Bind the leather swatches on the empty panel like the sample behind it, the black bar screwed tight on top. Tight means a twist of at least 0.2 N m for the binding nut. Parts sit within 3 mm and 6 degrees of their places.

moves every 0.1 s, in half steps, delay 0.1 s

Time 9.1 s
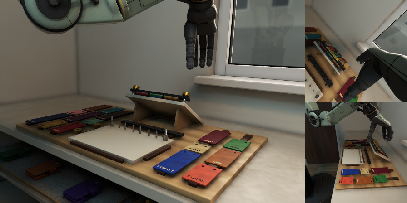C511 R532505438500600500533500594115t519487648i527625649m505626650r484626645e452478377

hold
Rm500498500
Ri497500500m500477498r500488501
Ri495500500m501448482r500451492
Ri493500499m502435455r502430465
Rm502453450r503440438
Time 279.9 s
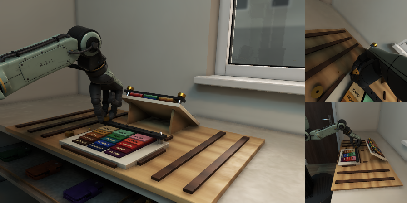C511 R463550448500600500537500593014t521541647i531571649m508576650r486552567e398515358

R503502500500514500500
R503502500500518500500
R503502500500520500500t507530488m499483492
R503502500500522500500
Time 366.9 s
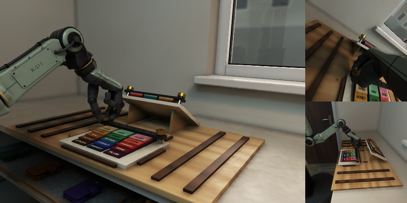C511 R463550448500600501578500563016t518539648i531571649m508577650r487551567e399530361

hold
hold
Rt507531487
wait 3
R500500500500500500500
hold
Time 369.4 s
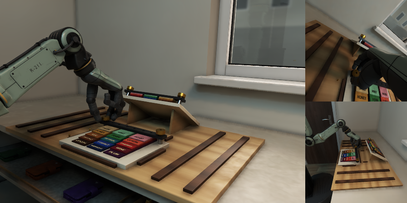C511 R463550448500600501578499563029t518533648i531579649m508584650r487550571e398530361

Rr500500505
Rr500500503
Rr500500502
hold
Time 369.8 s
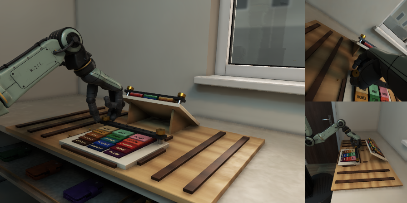C511 R463550448500600501578499563030t519532649i531581650m508581650r487548579e398530361

R500498500t500499500i500501500m500501500r500500501
R501494499499502501500
R503488497
R504480498
R505476497
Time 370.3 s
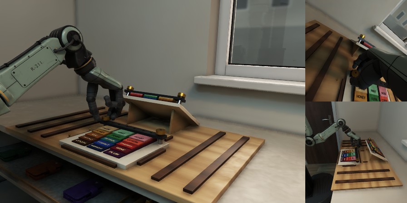C511 R463549448500600501579500562031t519531649i531582650m508582650r487548580e399530362

R515478489
R531484477
R554492460
R572498449
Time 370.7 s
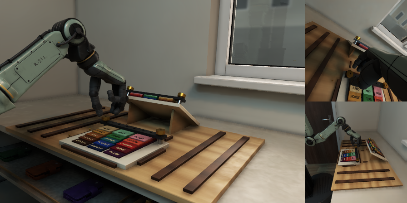C511 R467544445500600501579500562032t519531649i531582650m508582650r487548580e401530363

R579498444
R579498441499500499500
R577500443
R576500444
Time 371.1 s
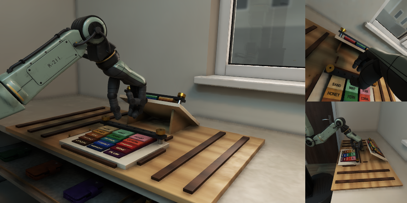C511 R484544433499600501578500562032t519531649i531582650m508582650r487548580e405529363

R570498447
R564500452
R553504461
R542506470
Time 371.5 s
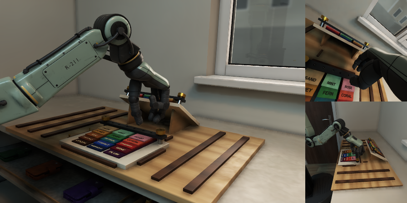C511 R499544422499600501578500562032t519531649i531582650m508582650r487548580e412528363

R529508480
R520506486
R511504491
R504502496
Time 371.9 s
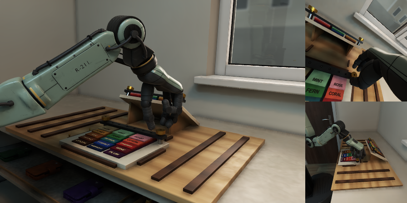C511 R506545416500600501578500562032t519531649i531582650m508582650r487548580e416527363

R501502499
hold
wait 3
R499504499
R497508497t500501500i500499500m500499500
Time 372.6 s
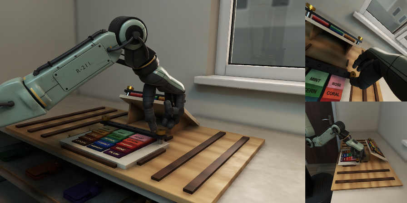C511 R507546416500600500578500562032t519531649i531582650m508582650r487548580e416527363

R497512497
R499514499t500502500i500498500m500498500
R500512500t500501500
R501510501t500501500i500497500m500498500
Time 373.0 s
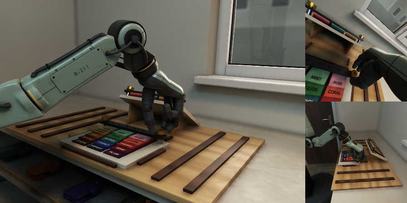C511 R507548415500600500578500562030t519532649i531581650m508581650r487548580e415528362

R500506500t500502499i500497499
R500502500t501509498i499494498m500496498r500500498
R500500500t500502500i500499500m500499500r499500500
Rt500504499i499497499m500497499r500500499
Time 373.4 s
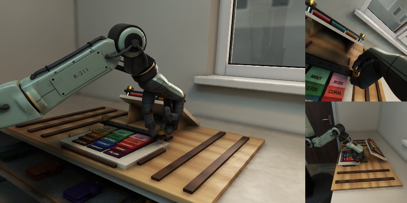C511 R507550416500600500578500562023t520535648i531577649m508578650r487548579e414528362

Rt501512497i499493498m500494498r500501497
Rt502521493i498488497m500490496r500500496
Ri499490497
Rt501520494i499489497m500490497r500500497
Rr500500497
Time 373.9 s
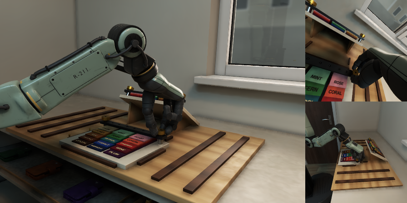C511 R507550416500600500578500562017t520539647i530574649m508575649r486549575e414528362

Rr500501497
Rt502523491i498488496m499489495r500501497
Rt502527490i497487496m499487495r500501497
R500500500500502500500t503530488i497485495m499485494r500501497
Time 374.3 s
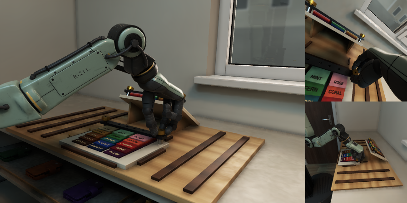C511 R507550416500600500579500562016t520539648i531573649m508575649r486549572e414528362

R500500500500508500500t502526490i497487495m500487494r500501497
R500500500500514500500t501520493i498490497m500491496
R501500501500522500500r500501498
R501500501500526500500i498491497r500501499
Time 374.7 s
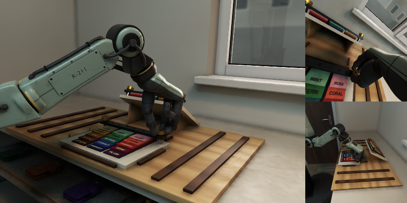C511 R507550416500600501582500557015t520539648i531573649m507574649r486551568e413528362

R500500500500528500500t503522492i498490496m500490495
R501500499499526501500t504525491i498489496m500487495
R501500499499516501500t506528489i497488495m500485493
Rt507529488i497487495m499484493
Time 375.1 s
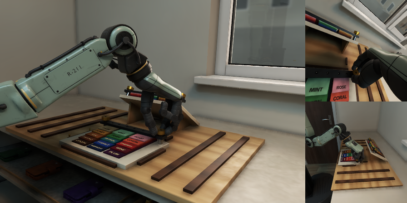C511 R506550416500600501592500540015t517540647i531572649m508576649r486552567e412528363

hold
hold
hold
R504500498500506500500
R503500500500512500500
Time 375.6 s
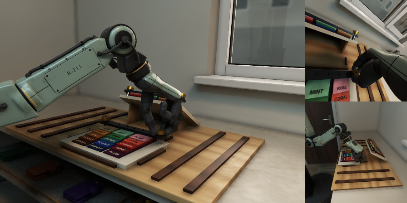C511 R506550416500600500592500538014t517540647i531572649m507575649r486552567e412528363

R501500499499514499500
R501500499499510499500t509529488
R501500499500506500500
hold
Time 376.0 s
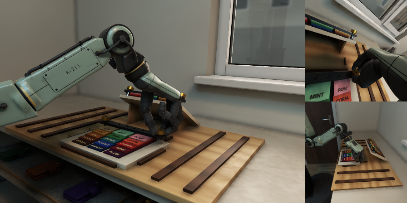C511 R506550416500600500595500531014t516540647i531572649m507575649r486552567e411528363

hold
hold
Rt511529488i497487495
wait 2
Rt505515495i498493498m500492497
Rt499500500i500499500m500499500
Rt499500500i500501500m500501500
R501500499t499500500
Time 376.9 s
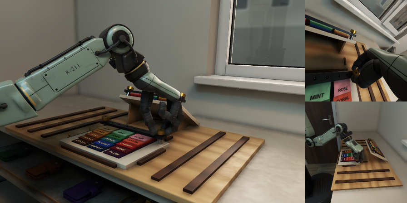C511 R506550416500600500595500530016t517539647i531572649m507576649r486552567e411528363

R501500499t500500499i500501500m500501500
Ri500501500m500501500
Rt500497500i500504500m500504500
Rt500497500m500503500
Rt500497500m500501500
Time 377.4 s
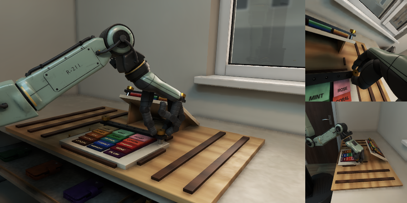C511 R507550416500600500596500529023t517536647i532576649m507579650r486552567e411528363

Rt501498500i500502500r500498504
Rt502498501i499502500m501500500r500497507
Rr500498509
Rt502499501i499502500m501501500r500499507
